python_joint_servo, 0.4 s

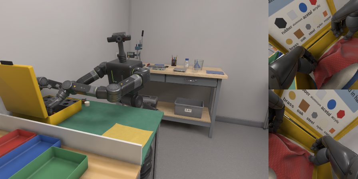R joints 68 20 -23 65 41 -66 -9, 743 -220 836, 21 8 -97, 91 34 23, 22, tips 15 30 124, 21 64 125, 4 69 126, -13 64 122, -28 67 110. L joints 88 4 -79 69 32 -71 75, 683 -65 829, 20 -13 -97, -98 -8 -19, 0, tips 15 -41 123, 21 -54 126, 4 -52 124, -12 -47 122, -28 -49 109. Torso joints 172. Base. Camera 1092 971 1307, -74 -61 -29, -64 77 2
right.servo_j([1.181, 0.357, -0.394, 1.136, 0.722, -1.144, -0.162])
right.gripper.move(0.022)
right.move_thumb(0.015, 0.030, 0.124)
right.move_index(0.021, 0.064, 0.125)
right.move_middle(0.004, 0.069, 0.126)
right.move_ring(-0.013, 0.064, 0.122)
right.move_little(-0.028, 0.067, 0.110)
left.servo_j([1.539, 0.074, -1.373, 1.202, 0.563, -1.231, 1.308])
left.gripper.move(0.000)
left.move_thumb(0.015, -0.041, 0.123)
left.move_index(0.021, -0.054, 0.126)
left.move_middle(0.004, -0.052, 0.124)
left.move_ring(-0.012, -0.047, 0.122)
left.move_little(-0.028, -0.049, 0.109)
torso.move(0.172)
base.move(0.000, 0.000, 0.000)

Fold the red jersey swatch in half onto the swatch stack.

right.servo_j([1.173, 0.358, -0.394, 1.142, 0.721, -1.139, -0.162])
right.gripper.move(0.020)
right.move_index(0.021, 0.064, 0.126)
right.move_middle(0.004, 0.064, 0.125)
right.move_ring(-0.013, 0.065, 0.122)
right.move_little(-0.027, 0.067, 0.110)
left.servo_j([1.538, 0.073, -1.374, 1.200, 0.562, -1.230, 1.308])
left.move_thumb(0.017, -0.058, 0.116)
left.move_index(0.020, -0.041, 0.121)
left.move_middle(0.004, -0.049, 0.123)
base.move(0.000, 0.000, -0.001)
